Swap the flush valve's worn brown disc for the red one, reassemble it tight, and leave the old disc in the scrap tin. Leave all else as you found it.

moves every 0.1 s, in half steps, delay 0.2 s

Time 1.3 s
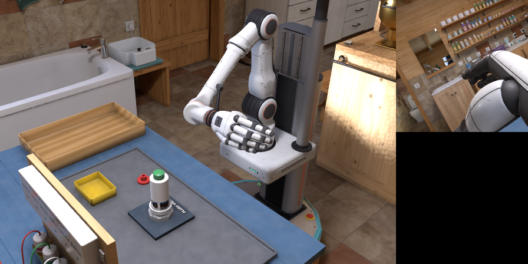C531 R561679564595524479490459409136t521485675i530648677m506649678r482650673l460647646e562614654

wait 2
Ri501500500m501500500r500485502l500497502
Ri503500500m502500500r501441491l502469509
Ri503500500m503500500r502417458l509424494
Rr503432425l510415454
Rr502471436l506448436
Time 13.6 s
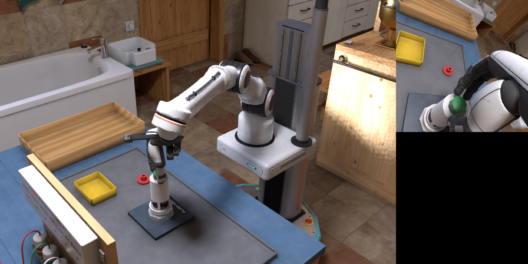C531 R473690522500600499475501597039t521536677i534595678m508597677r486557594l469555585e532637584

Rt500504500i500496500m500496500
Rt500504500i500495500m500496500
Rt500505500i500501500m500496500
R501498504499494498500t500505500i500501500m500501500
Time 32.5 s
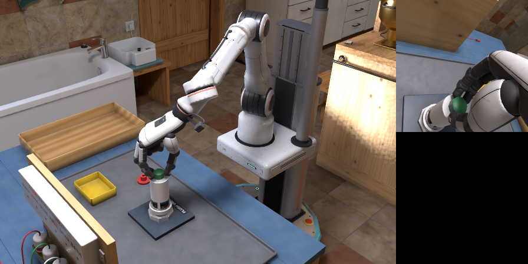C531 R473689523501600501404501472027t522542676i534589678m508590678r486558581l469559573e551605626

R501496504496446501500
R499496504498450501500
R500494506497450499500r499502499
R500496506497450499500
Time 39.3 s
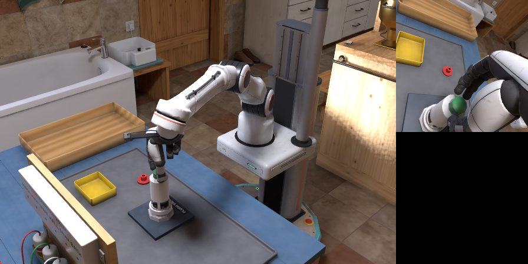C531 R473689522500600499474501597042t521535677i534599678m509598678r486557594l469555584e532637584

R501498502500490500500t500511500i500488500m500489500
R499496504500480500500t500502499i500500499m499499499r500500499
R501498504500470500500t501508497i499499498m499497497r500501496l501501497
R501496502500458500500t501514495i499497498m499495496r500500496l501501496
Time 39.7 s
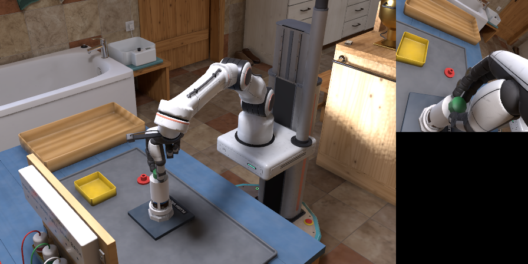C531 R473689522500600500466500594029t521541677i534591679m509591679r486557594l469555584e533634586

R501496502498446501500t500515495i499495498m500494497r500500496
R499494504498438501500r500500496l501501496
R499494504498430501500t500515496i499494498m500492497r500500496
R501494504499424503500i499494499m500492498r500501496l501501497
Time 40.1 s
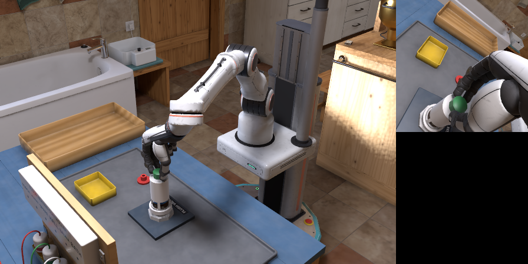C531 R474689522501600500433501575028t522542676i533591677m509591677r486557588l470557580e540622596

R501492504497418503500t500515496r500501496l500501497
R499492504496416501500
R499494504498412501500r499501496l500501497
R499494504498410501500
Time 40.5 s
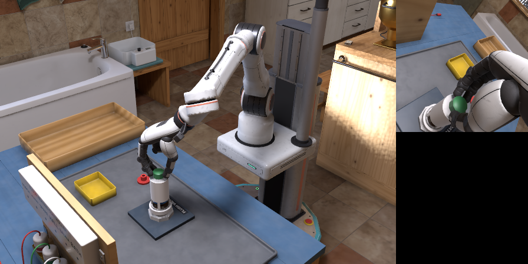C531 R474689522501600500403501524027t522543676i533591677m509591678r486558584l470558576e547610613

R499494504496406501500r500501497l500501497
R499494504496418501500t500515496r500502498
R499494504496436501500
R499494504496446501500
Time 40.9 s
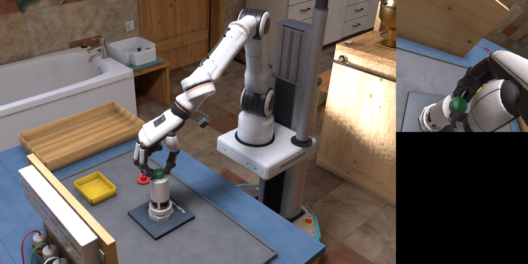C531 R474689523501600501408501460027t522542676i533591678m509591678r486559580l469559572e552605628

R499494504496448501500
R497494505497450499500
R497494503497450499500
R497494503497452499500
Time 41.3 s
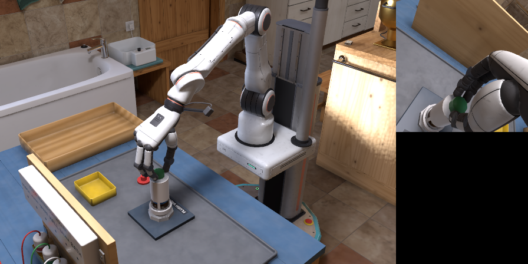C531 R474689523500600500431500428027t522543676i533591678m509591678r486560580l469559572e552604632

R497494503498452501500
R499494503500452500500t499515496m500492497r499501499
R499494503499450498500
R497496503499446498500
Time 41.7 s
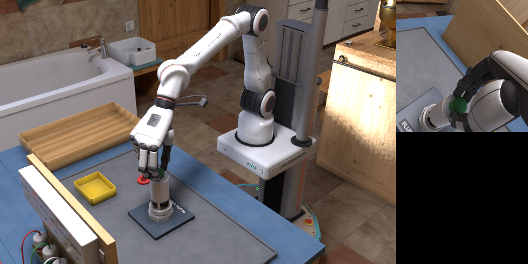C531 R474689523499600501465500406027t522542676i533591678m509591678r486561579l469559572e549604631

R497494503497444499500
R499494503497442499500
R497496503499434498500
R497496503501426497500
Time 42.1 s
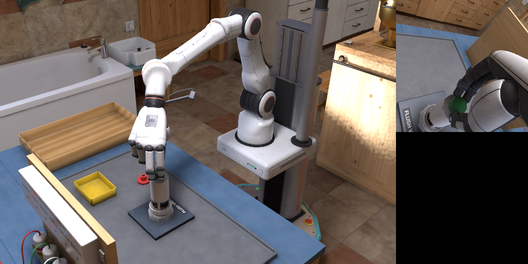C531 R473689523499600499502499400027t522542676i533591678m509591678r485561579l469559572e541607627

R498496501501422497500
R498496501501418497500
R499494503501416497500t498516496r500501500
R498496501501422497500
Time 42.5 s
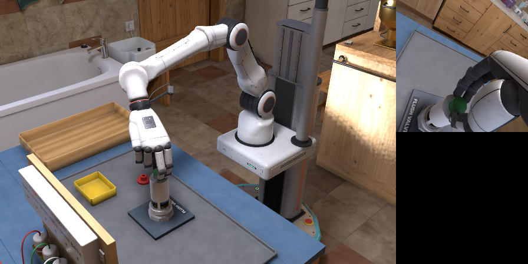C531 R473688523499600499557500418027t522542676i533591678m509591678r485561579l469559572e527615616

R498496501503428497500
R500496500504436499500
R500496500504450499500
R501496502504468499500
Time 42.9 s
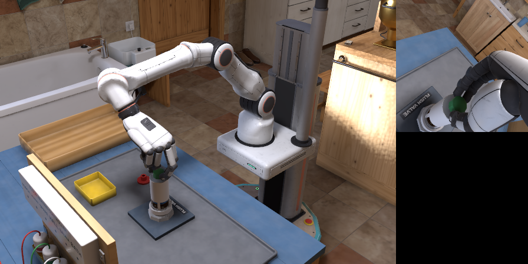C531 R473688523499600498591500459027t522543676i533592678m509592678r486561579l469560572e516630604

hold
Rt497514496
R501496502502500499500
hold
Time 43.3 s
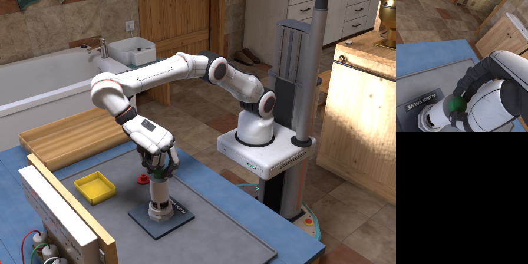C531 R473688523500600498596500473027t522543676i533592678m509592678r486561579l469560572e513636599

hold
R503496501502504499500t498509498i500496499m500494498
R503496501502506499500t500501500i500499500m500499500
R501496502500514500500t500499500i500501500m500501500
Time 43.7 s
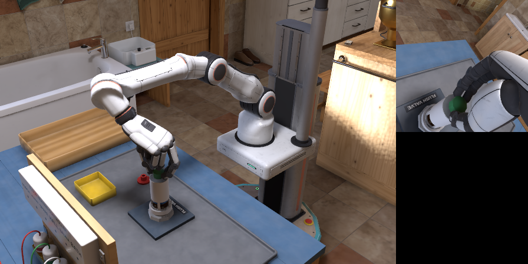C531 R473688523500600499596499471028t521542676i534592678m509592678r486561579l469560572e512636599

R501496502500522500500t500499500i500502500m500502500
R501496504500542500500t500499500i500503500m500502500
R501498504500558500500t500498500i500503500m500502500
R502496506498568501500t500494500i500505500m500506500r500498503l501498503
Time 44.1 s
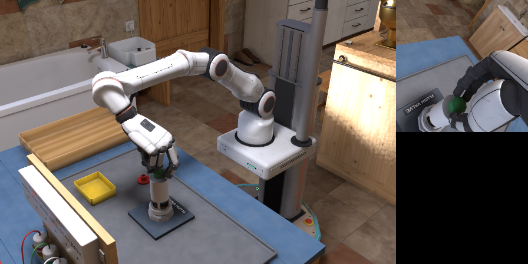C531 R473688522501600500589500455032t521540677i534594678m509594678r486561579l469560572e515630603

R501496504496578501500t500494500r500499505l500498505
R501496504497582503500m500503500r500496506l501497508
R501496504497580503500r500498508l501498507
R501496504497580503500r500500505l500500504
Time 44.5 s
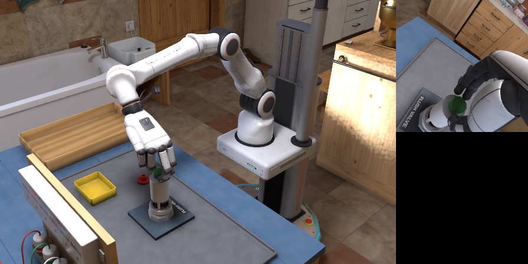C531 R473688523501600501546500411044t521534677i534599678m509600678r486558586l469556579e527616616

R504496505497578503500r500501505l501500502
R503496503497568503500r500500503l501500502
R503496503499562503500r500500503
R501498504499556503500r500499502l500500502
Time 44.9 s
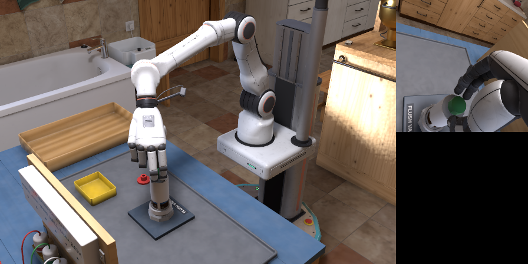C531 R473688523501600500498500400044t521534677i534599678m509599678r486558591l470556582e541607627

R503498503499554503500
R503498501501552502500r500499501
R503498501501548502500
R503498501501548502500
